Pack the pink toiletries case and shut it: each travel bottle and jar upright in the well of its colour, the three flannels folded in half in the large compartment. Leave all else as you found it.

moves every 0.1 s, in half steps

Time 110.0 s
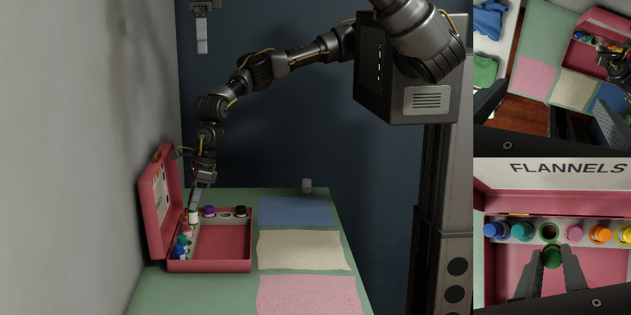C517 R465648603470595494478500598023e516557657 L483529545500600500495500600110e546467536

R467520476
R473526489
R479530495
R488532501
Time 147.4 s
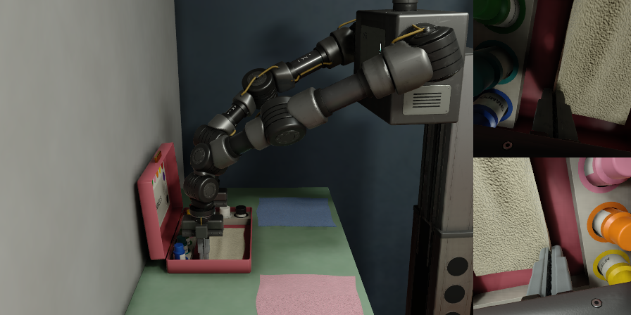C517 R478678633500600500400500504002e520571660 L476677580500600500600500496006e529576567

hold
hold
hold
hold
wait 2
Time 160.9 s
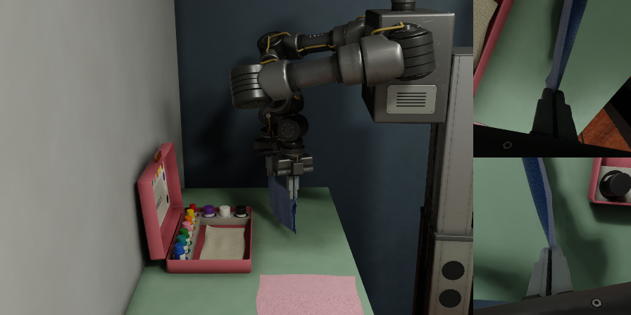C517 R527648669500600500404500472002e536547723 L541648618500600500596500528002e510555574

B500500559
B500500550
B500500536
B500500520
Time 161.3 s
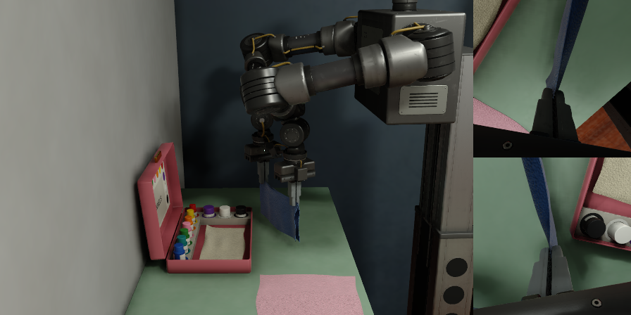C517 R521648655500600500409500459002e520547708 L541648606500600500591500541002e517555557

R501500504 L501500504
R502500506
hold
hold
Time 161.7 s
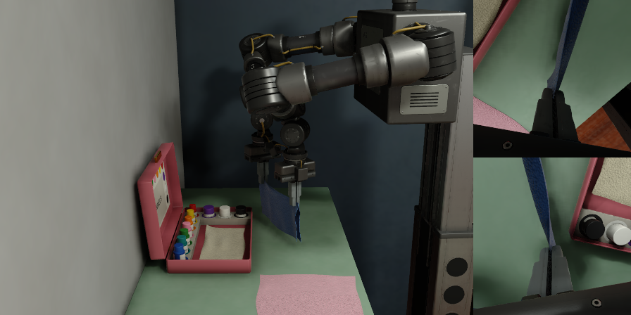C517 R521648655500600499409500459002e519547707 L541648606500600500591500541002e518555556

hold
hold
hold
hold
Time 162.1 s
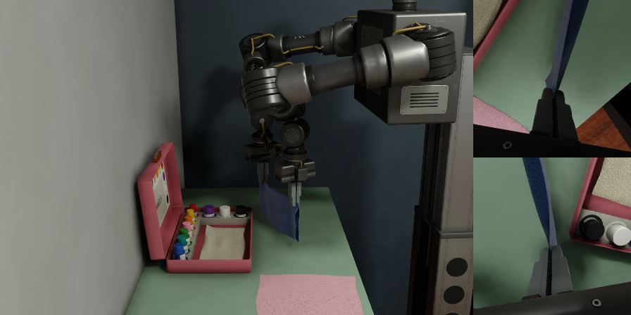C517 R521648655500600500409500459002e519547708 L541648606500600500591500541002e518555556

hold
hold
hold
hold
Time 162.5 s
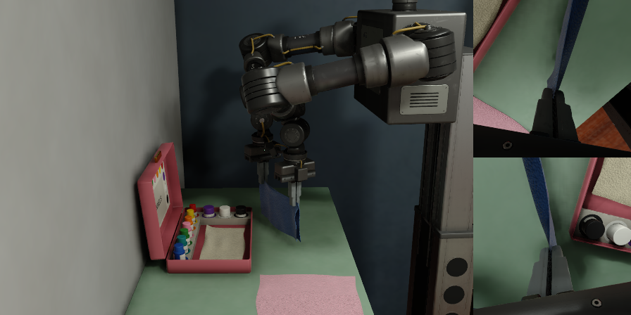C517 R521648655500600500409500459002e519547708 L541648606500600500591500541002e518555556

hold
hold
hold
hold
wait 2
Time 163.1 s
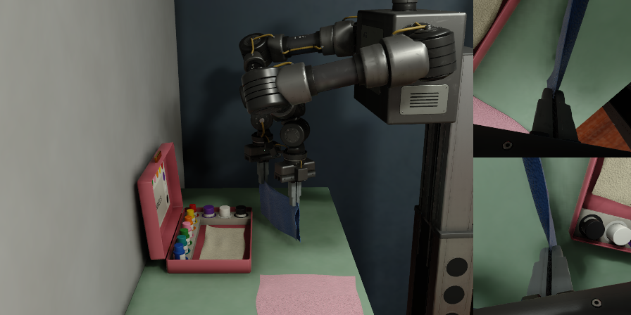C517 R521648655500600500409500459002e519547708 L541648606500600500591500541002e518555556

R501500494500502500500 L497500495500502500500
R502500489500506500500 L491500487500506500500
R501500477500512500500 L480500475500512500500
R500500468500516500500 L473500463500516500500
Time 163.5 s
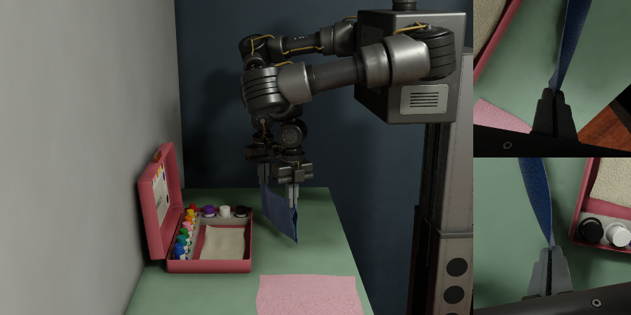C517 R521648652500600499406500465002e518548705 L539648603500600500594500535002e517554553

R502500460500520500500 L466500453500520500500
R502500453500524500500 L461500447500524500500
R502498453500524500500 L459498446500524500500
R502498453500524500500 L459498446500524500500
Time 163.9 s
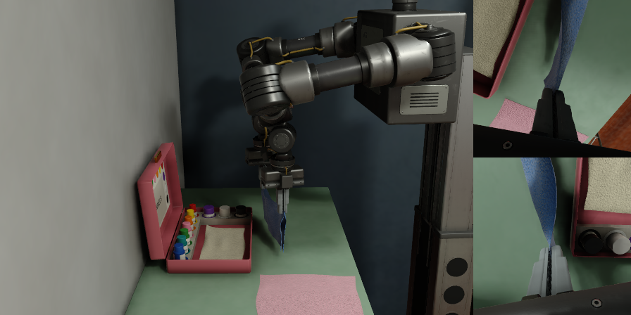C517 R522648642500600499402500481002e516550697 L530648591500600500598500519002e517551541

R503500454500526500500 L460500448500526500500
R500500454500526500500 L460500448500526500500
R496502459500522500500 L457502452500522500500e505484453
R489506466500518500500 L457506462501518502500e504484466
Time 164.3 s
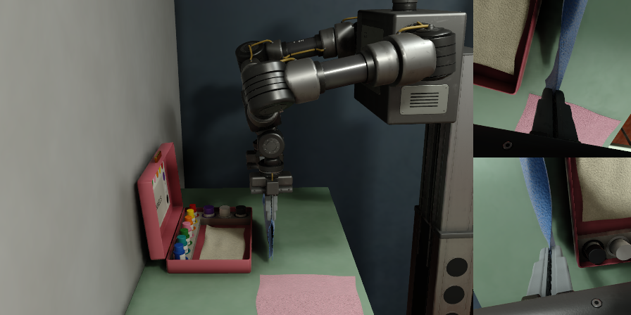C517 R521648633500600499400500498002e515552689 L522648581500600500600500502002e518548530

R477512477500512500500 L454510475501512502500e503492479
R464514490500508500500 L452514487500508500500
R456518499e499498491 L452518497
R453522503e500502493 L452520501
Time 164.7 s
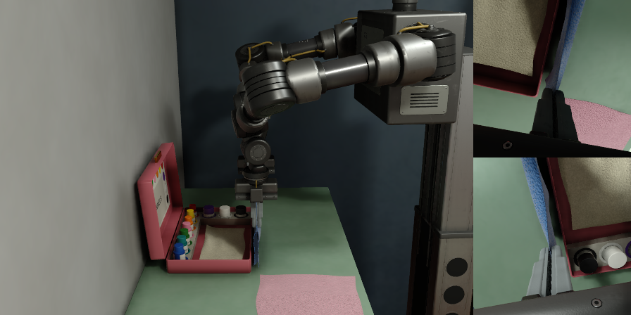C517 R513652631500600500400500503002e515553685 L511652578500600500600500497002e518548528

R455524501 L456524503
R461526503 L460528501
R465530502 L467530501
R470532501 L470532501
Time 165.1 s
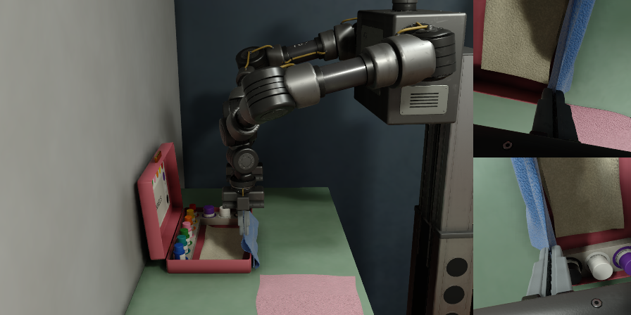C517 R505658631501600500400501503002e516556683 L503658578500600500600500497002e518552531

R472534502 L472534502
R472534502 L472534502
R472534502 L472532502
R472530502 L472530502
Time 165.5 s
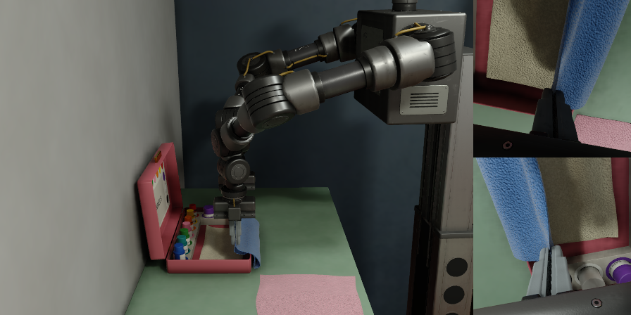C517 R499665632501600500400501503002e517561679 L497665579500600500600500497002e519557535

R472526502 L470526501
R471522500 L471524500
R470520501 L471522500
R470520501 L472520502
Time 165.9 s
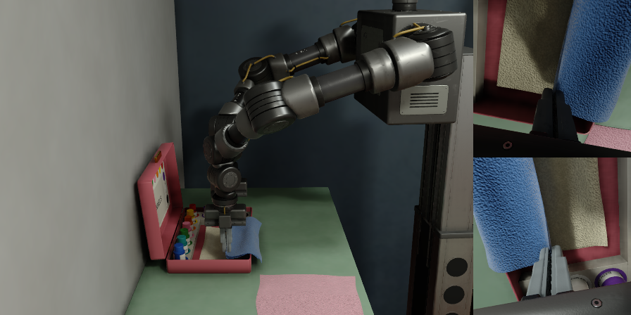C517 R493670632501600499400501503002e518564675 L491670579500600500600500497002e519561540

R472520502 L472518502
R474518501 L472516502
R475514502 L474512501
R477510501 L476512500
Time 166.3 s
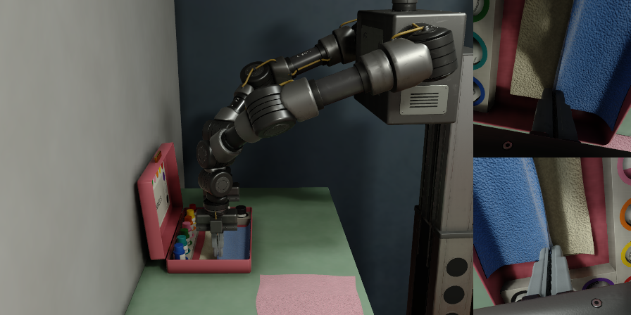C517 R487673632500600499400500503002e519567670 L485673579500600500600500497002e520564546

R478508500 L478510500
R478508503 L479508502
R479506502 L479506502
R479506502 L479506502
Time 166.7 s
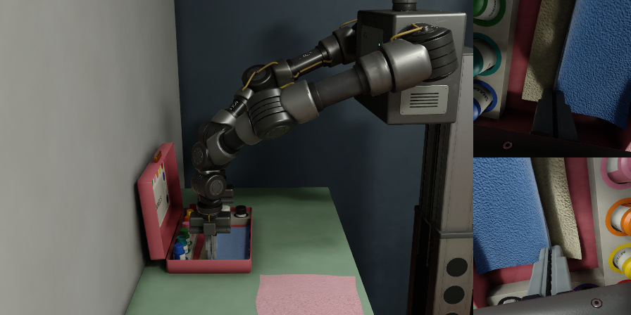C517 R483675632500600499400501503002e520569666 L481675579500600500600500497002e521567551

R481504501 L479504502
R481504501 L481504501
R484504501 L484502501
R486504500 L486502500
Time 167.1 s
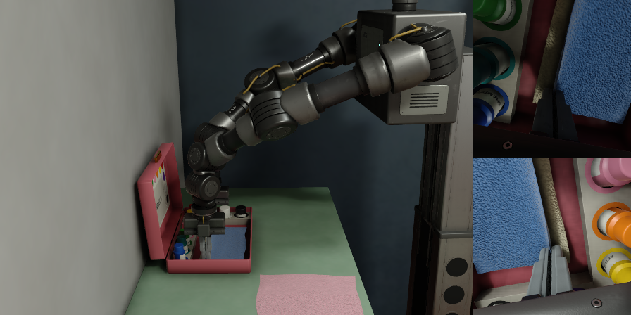C517 R479676632501600499400501503002e522571660 L477676580500600500600500497002e522570557

L490502500
R493500500 L494502499
hold
L498500501
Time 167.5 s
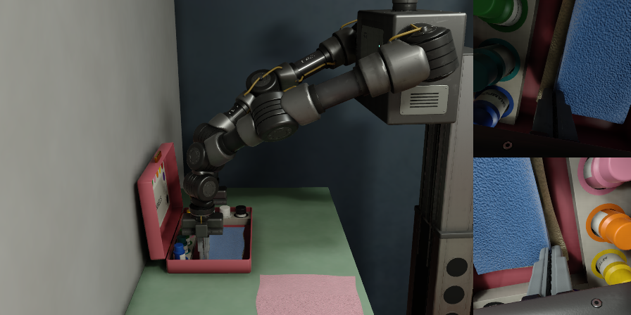C517 R478676632500600499400500503002e523572657 L476676580500600500600500497002e523571560

hold
hold
hold
R500500500500500500514 L500500500500500500514
hold
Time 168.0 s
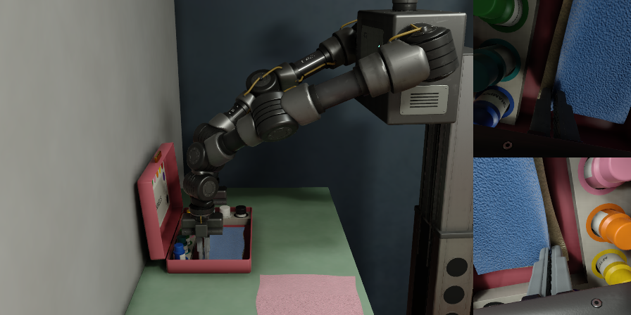C517 R478676633500600499400500503009e523572657 L476676580500600500600500497013e523571560

hold
hold
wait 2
R500498500 L500496500
R497494499 L497494499
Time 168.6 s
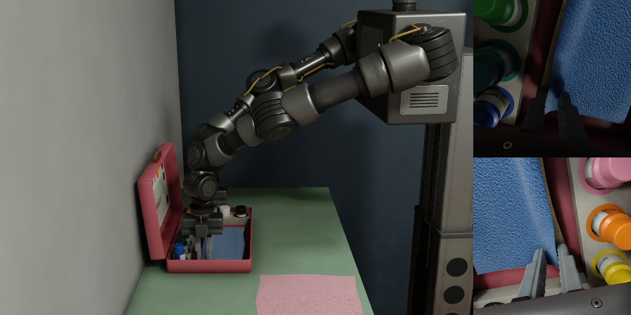C517 R478676632500600500400500503016e523572657 L475676580500600500600500497016e523571560

R496488501 L494490499
R493484500 L494486502
R494476502 L494476502
R496468501 L496468501
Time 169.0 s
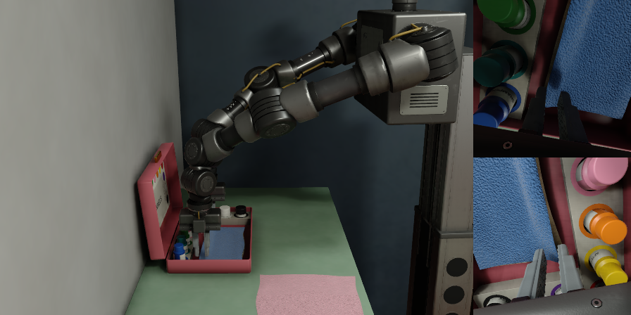C517 R476672633500600500400500503016e521569659 L474672580500600500600500497016e522568560

R498460501 L499460498
R506452498 L506452498
R513446498500502500500e480448545 L513444498500502500500
R524444496500504500503 L519442499500504500503
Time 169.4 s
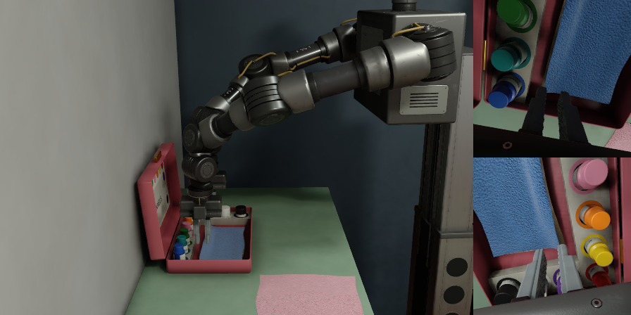C517 R478661632500600500400500504016e517561666 L476662580500600500600500496016e519559551

R539450493500508500500 L524450500500508500500
R553460488500514500506 L526460499500514500507
R563472486499522498500 L528474498499522498500
R573484482499528498505 L527484501500528500505
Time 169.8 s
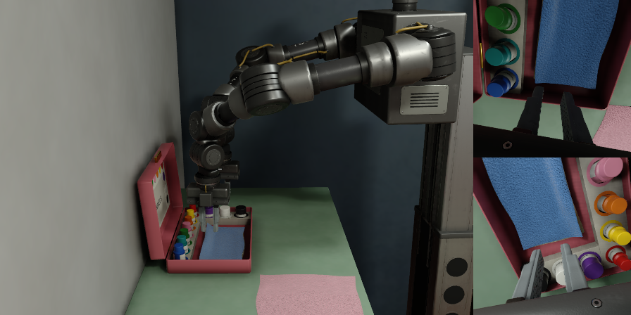C517 R489654630499600499401499517028e515555676 L481654579499600500599500483028e517551543

R577492479501532497500 L529492500500532500500
R581494477501532497505 L526492499502532499506
R581492477502532499500e503510505 L528492498501532497500
R581492477500532500506e502510496 L529492500499532498505
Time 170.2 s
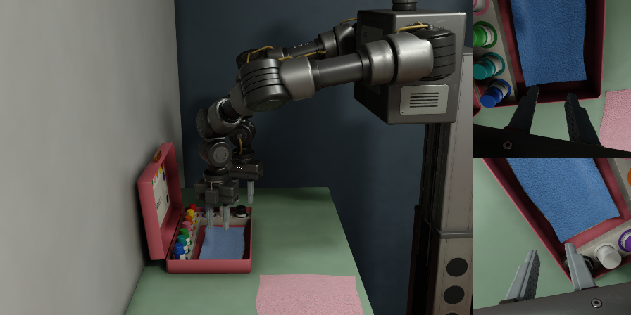C517 R506652625499600500408499539039e516557679 L487652580500600500592500461039e516548539

R581494477500532500500e502508492 L527492501500532500500
R579494478499532498503e499498481 L524492500500532500503
R570492479501530497500e498490475 L523494499500530500500
R560494481501526497500e496486473 L522494500500524500500
